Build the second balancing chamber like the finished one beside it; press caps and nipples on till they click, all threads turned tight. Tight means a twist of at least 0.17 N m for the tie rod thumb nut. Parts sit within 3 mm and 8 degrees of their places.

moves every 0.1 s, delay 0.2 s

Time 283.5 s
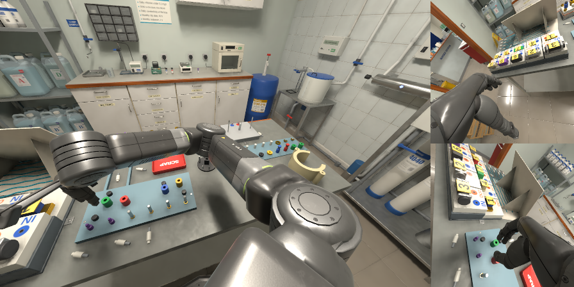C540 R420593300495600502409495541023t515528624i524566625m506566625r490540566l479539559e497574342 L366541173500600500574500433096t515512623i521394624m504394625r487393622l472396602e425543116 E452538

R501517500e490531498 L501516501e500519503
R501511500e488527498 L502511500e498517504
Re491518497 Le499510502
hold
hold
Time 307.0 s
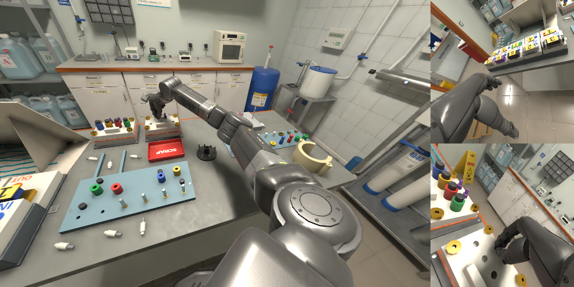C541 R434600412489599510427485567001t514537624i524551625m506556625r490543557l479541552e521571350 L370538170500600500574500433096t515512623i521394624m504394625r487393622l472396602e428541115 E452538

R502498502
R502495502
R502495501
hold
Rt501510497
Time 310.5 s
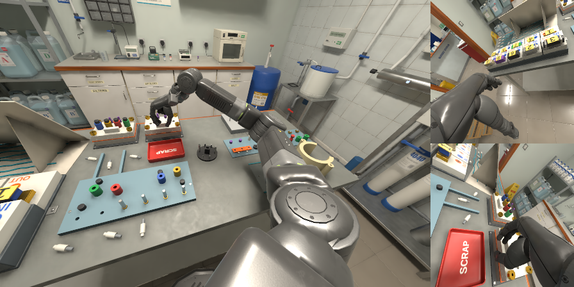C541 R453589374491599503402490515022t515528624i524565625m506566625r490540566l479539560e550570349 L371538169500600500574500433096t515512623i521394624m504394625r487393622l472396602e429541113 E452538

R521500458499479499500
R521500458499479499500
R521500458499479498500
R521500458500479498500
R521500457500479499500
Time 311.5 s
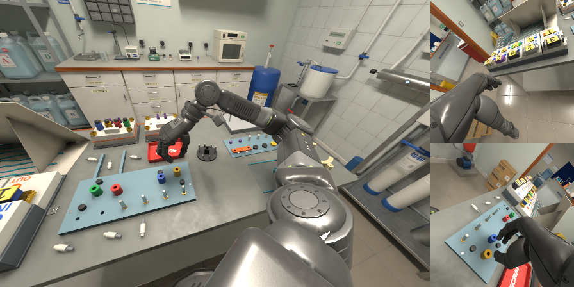C541 R475589329494600498417494444022t515528624i524565625m506566625r490540566l479539560e568568344 L371538169500600500574500433096t515512623i521394624m504394625r487393622l472396602e429541113 E452538

R511524478499489499500
R506526488
R502520497
R501511500
R500503501500500500500
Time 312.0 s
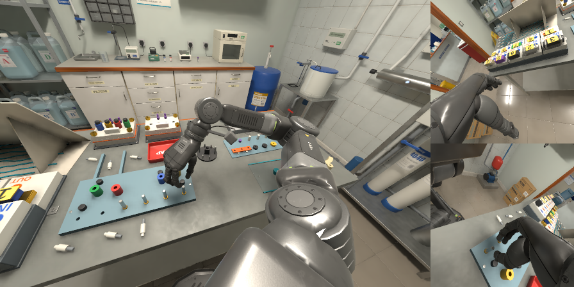C541 R482598315496600496432495426022t515528624i524565625m506566625r490540566l479539560e572569343 L370538169500600500574500433096t515512623i521394624m504394625r487393622l472396602e429542113 E452538

hold
hold
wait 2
R499500502
R498500502
hold
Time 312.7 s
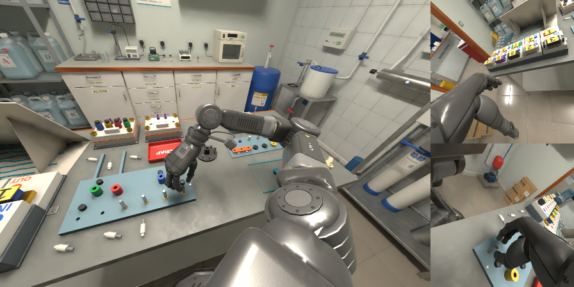C541 R482601315496600496433495426022t515528624i524565625m506566625r490540566l479539560e573569342 L370538169500600500574500433096t515512623i521394624m504394625r487393622l472396602e429542113 E452538

hold
hold
R500506500
R500511499t500502500i500497500m500498500
R500513499t500504500i500495500m500496500
R500511501t500504500i500495500
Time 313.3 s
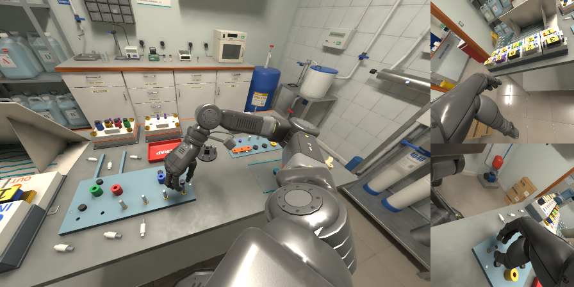C541 R481602315496600496433495426022t515528624i524565625m506566625r490540566l479539560e572570342 L370538169500600500574500433096t515512623i521394624m504394625r487393622l472396602e429542113 E452538

R500507501t500504500i500494500m500496500
Rt500504500i500494500m500496500
Rt500504500i500494500m500496500
Rt500504500i500494500m500496500
Rt500504500i500494499m500496500
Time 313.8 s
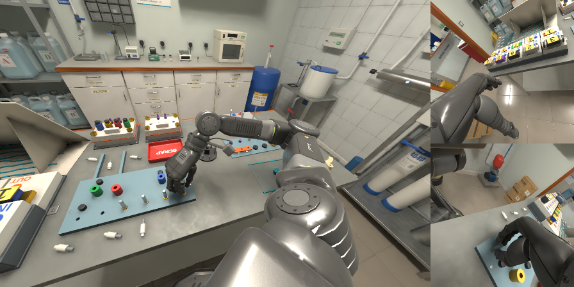C541 R481607314496600496433495426010t515534624i524558626m506560625r490540566l479539560e573571342 L370538169500600500574500433096t515512623i521394624m504394625r487393622l472396602e429542113 E452538

Rt500504500m500496500
Rt500499500m500495500
R500495501t500504499i499499500m500499499r500500499l500500499
R500485501t501509497i498497499m500498498r500500497l500500498
R499473503i499498499m500499498l501500497
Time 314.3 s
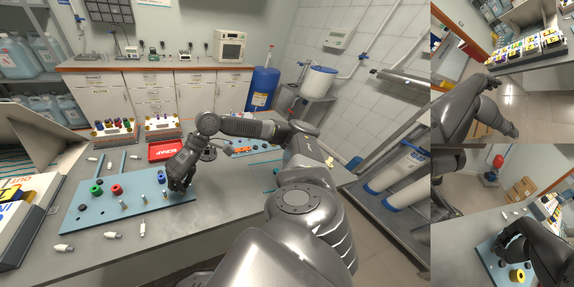C541 R481607314496600496433495426002t515536625i525551625m506555626r490540566l479539560e573571342 L370538169500600500574500433096t515512623i521394624m504394625r487393622l472396602e429542113 E452538

R498462506i499496499m500497499r500500497
R496458513500502500500t500507498r500500497l501500497
R493458523500504500500t500506498m500495498r500500497
R490466534500509499500r500500497l500500498
R487476544500514499500t500507498r500500497l500500498
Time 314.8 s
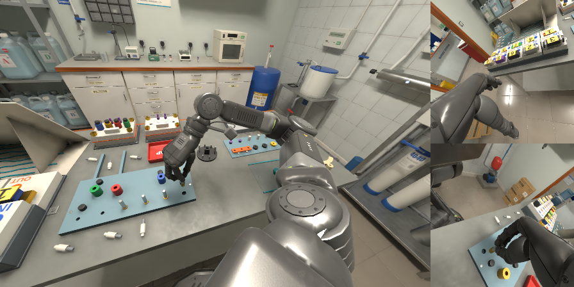C541 R481592317496600496432495427000t516539624i524551626m506556626r490540562l479539557e569569344 L370538169500600500574500433096t515512623i521394624m504394625r487393622l472396602e429542113 E452538

R485487549500516500500l500500498e492495504
R484494552500516500500m500495498r500501498l500501498
R484499553500515500500
R485501552500515500500
R485501553501515500500r499501499l500501499
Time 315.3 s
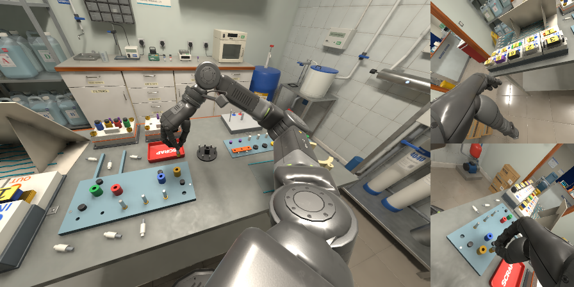C541 R474580339496600497417495445000t515539624i524550625m506556625r491540558l479539553e563566346 L371538169500600500574500433096t515512623i521394624m504394625r487393622l472396602e429541113 E452538

R484500553501515500500
R484500552501515500500
R484500552501515500500r500501499l500501499
R484500552501515500500
R484501552501515500500
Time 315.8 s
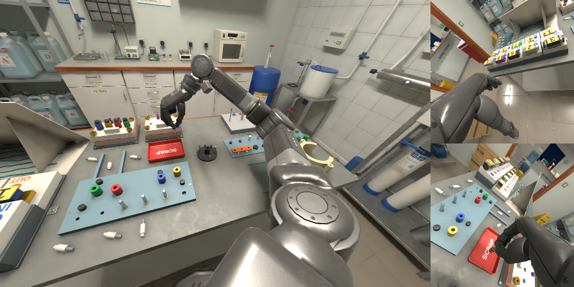C541 R466581366495600497405495469000t515539624i524550625m506556625r490542557l478541552e553567349 L371538169500600500574500433096t515512623i521394624m504394625r487393622l472396602e429541113 E452538

R485500552501515500500e472490503
R484500553501515501500e468486503
R485505549502514501500
R487514544502513500500
R491522532501509500500
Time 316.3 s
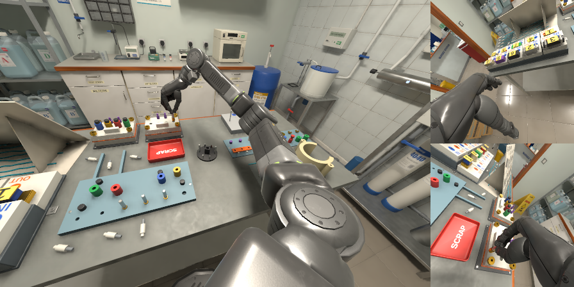C541 R459581393495600498400495495000t515539624i524550625m506556625r490542556l478542551e538563351 L371538169500600500574500433096t515512623i521394624m504394625r487393622l472396602e429541113 E452538

R495525517501505500500
R499520506
R501509501m499494497r500501499
R501501500
hold
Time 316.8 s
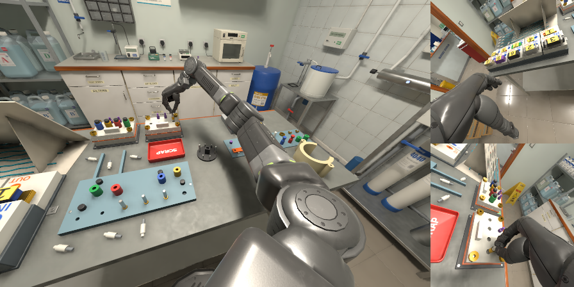C541 R455591407495600500401495509000t515539624i524550625m506556625r490542556l478542551e528563350 L371538169500600500574500433096t515512623i521394624m504394625r487393622l472396602e429541113 E452538

hold
hold
hold
R501499499
hold
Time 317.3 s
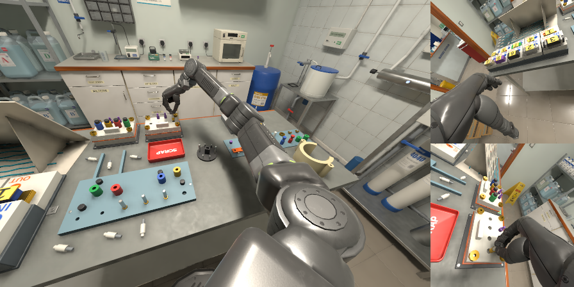C541 R455591407495600500401495509000t515539624i524550625m505555625r490543556l478542551e529564350 L371538169500600500574500433096t515512623i521394624m504394625r487393622l472396602e429541113 E452538

hold
R501499500
hold
Rt499507497i500498499
hold
R501501498
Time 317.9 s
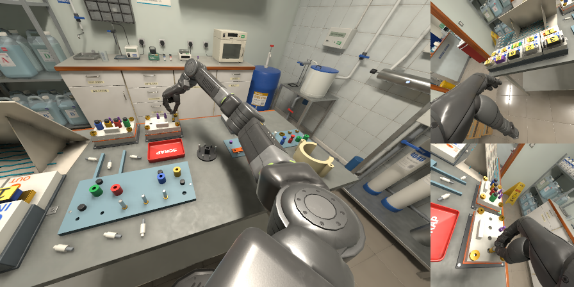C541 R455591406495600500401495509000t515539624i524550625m505555625r490543556l478542551e529564350 L371538169500600500574500433096t515512623i521394624m504394625r487393622l472396602e429541113 E452538

R501502497t498505499i499500500m500495498
R501502498t498504499m500496498r500500501l500500501
R500502500r500499502l501499501
R500504500l501499502
R500505500
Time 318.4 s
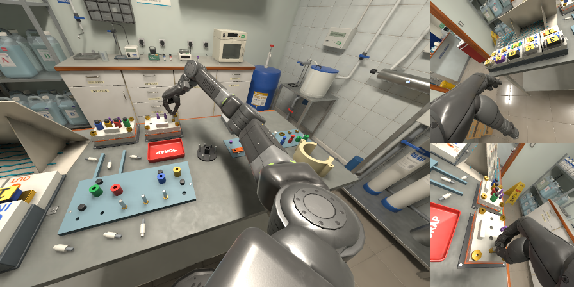C541 R455592406495600500401495509000t515539624i524550625m505556625r490543556l478542551e530565350 L371538169500600500574500433096t515512623i521394624m504394625r487393622l472396602e429541113 E452538

R501503500
hold
hold
hold
R500504500
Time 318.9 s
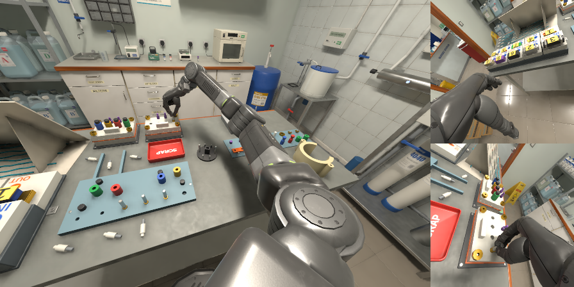C541 R455594406495600500401495509000t515539624i523550625m505556625r490542558l479541553e530566350 L371538169500600500574500433096t515512623i521394624m504394625r487393622l472396602e429541113 E452538

R501509500t499503499m500496499
R501507500t500501500m500499500
Rt500499500i500501500m500501500
Rt500499500i500502500
Rt500498500i500503500m500502499
R500500500t500497500i500503500m500502500
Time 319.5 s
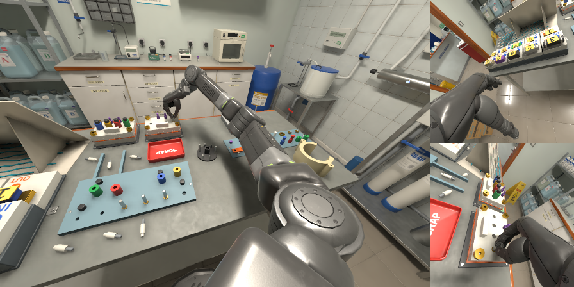C541 R455596406495600500401495509001t515538624i523550625m505557626r490542558l479541553e531567350 L371538169500600500574500433096t515512623i521394624m504394625r487393622l472396602e429541113 E452538

Rt500494500i501508500m500506500r500500501l500500501
Ri501513500m501507500r500499504l500498503
Ri500510500m501504500r500499504l501498503
Ri500504500m501500500r500500504l501498503
Rr500500503l501499502
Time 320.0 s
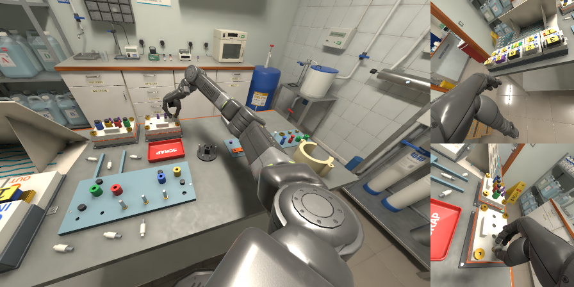C541 R455596406495600500401495509013t514533624i524559625m506563625r490542559l478540554e531567350 L371538169500600500574500433096t515512623i521394624m504394625r487393622l472396602e429541113 E452538

Ri500499500l500500502
Rr500500502
Rl500500501
Rr500500502l500500501
Rr500499501l500500501
R501492499
R502479496r500499501
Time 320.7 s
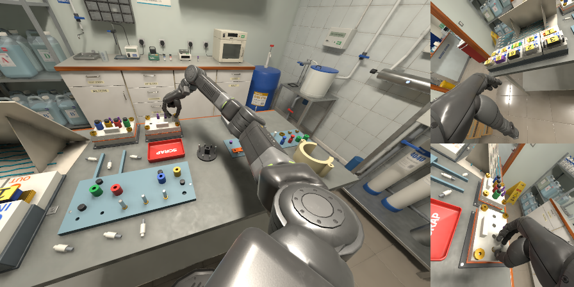C541 R455596406495600500401495509017t515531624i524563625m507563625r490541565l479538559e531567350 L371538169500600500574500433096t515512623i521394624m504394625r487393622l472396602e429541113 E452538

R503473484500496500500t500497500i500502500m500502500
R505478467500490500500
R507488454500486500500m500502500e528505500
R508496449500486500500e530507499
R508500447499485500500e527507498
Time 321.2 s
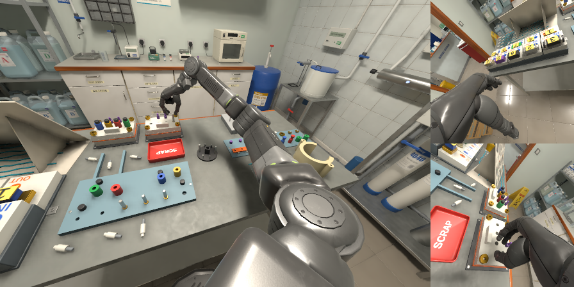C541 R456587396495600500400495500021t514529624i524565625m507565625r490540566l479539559e535566351 L371538169500600500574500433096t515512623i521394624m504394625r487393622l472396602e429541113 E452538

R508500447499485500500
R508500447499485500500
R507500447499485500500
R507500447499485500500
R508500447499485500500
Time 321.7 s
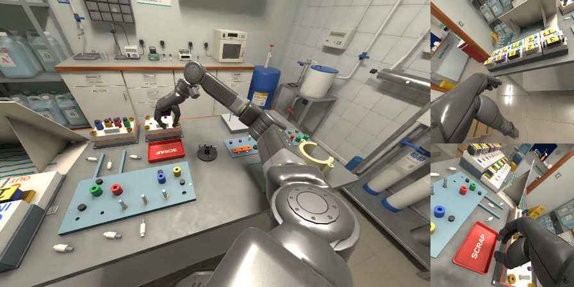C541 R460587369495600499404495474022t514528624i524565625m507565625r490540566l479539559e548569349 L371538169500600500574500433096t515512623i521394624m504394625r487393622l472396602e429541113 E452538

R508500447499485500500
R507500448499486500500
R506500448499486500500
R507500447499485500500e501500500
R507501448499485500500e498500500
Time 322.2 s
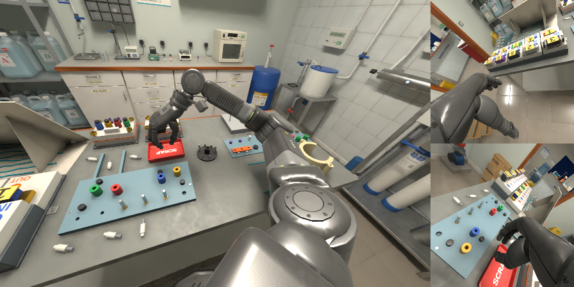C541 R463587341495600498414495450022t514528624i524565625m507565625r490540566l479539559e554571348 L371538169500600500574500433096t515512623i521394624m504394625r487393622l472396602e429541113 E452538

R507503449499485500500
R506511453499486500500
R505524463500489500500
R504531476500493500500
R502529488
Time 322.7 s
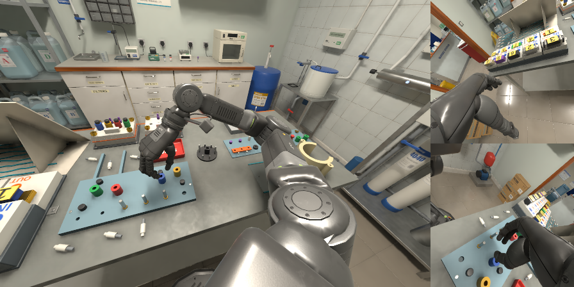C541 R467591315496600497430495429022t514528624i524565625m507565625r490540566l479539559e553573348 L371538169500600500574500433096t515512623i521394624m504394625r487393622l472396602e429542114 E452538

R501520496
R501509500
hold
hold
hold
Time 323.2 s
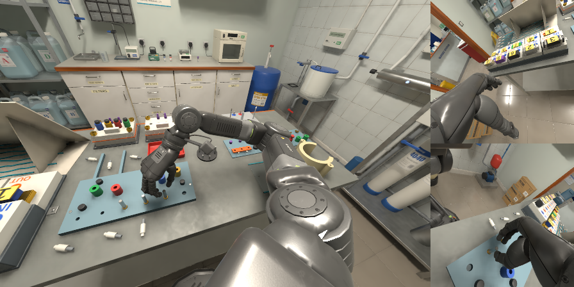C541 R468601309496600497433495426022t514528624i524565625m507565625r490540566l479539559e555577347 L371538169500600500574500433096t515512623i521394624m504394625r487393622l472396602e429542113 E452538

hold
hold
R499500502
hold
R500500502
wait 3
R500506500
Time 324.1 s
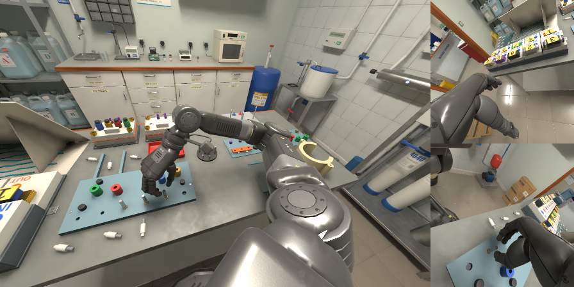C541 R467601310496600496433495426022t514528624i524565625m507565625r490540566l479539559e555577347 L371538169500600500574500433096t515512623i521394624m504394625r487393622l472396602e429542113 E452538

R500512500t501503500i500498500m500497500
R500513500t501505500i500496500m500495500
R500510501i500496500m500495500
R500506501t500504500i500496500m500495500
Rt500504500i500496500m500495500
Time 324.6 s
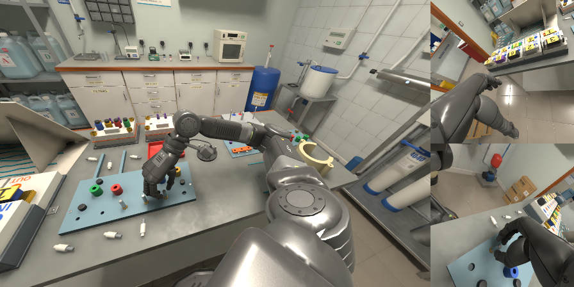C541 R467605310496600496433495426015t515532624i524562625m507562625r490540566l479539559e556579346 L371538169500600500574500433096t515512623i521394624m504394625r487393622l472396602e429542113 E452538

R500500501i500496500m500495500
Rt500504500i500495500m500495500
Rt500504500i500495500m500494500
Rt500499500i500495500m500499500
Rt500501500m500498499
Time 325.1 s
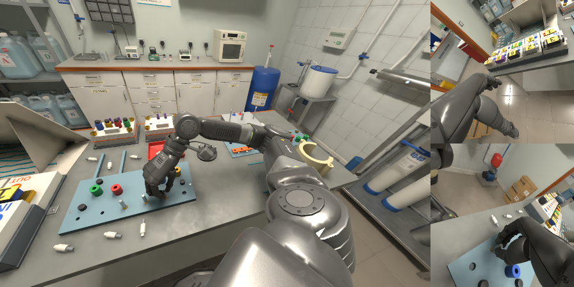C541 R467607310496600496433495426005t515536625i524556625m507555626r490540566l479539559e556579346 L371538169500600500574500433096t515512623i521394624m504394625r487393622l472396602e429542113 E452538

R500494501t500506498i499499499m499497498r500500499
R500484501t500510497i499499499m499495498r500500497l501501498
R500471503t500508497i499500499m500496498
R499460506t500507498i499498499m500496498r500500497l501500497
R497455514499502499500t499506499i499497499r500500497l500500498e488482507
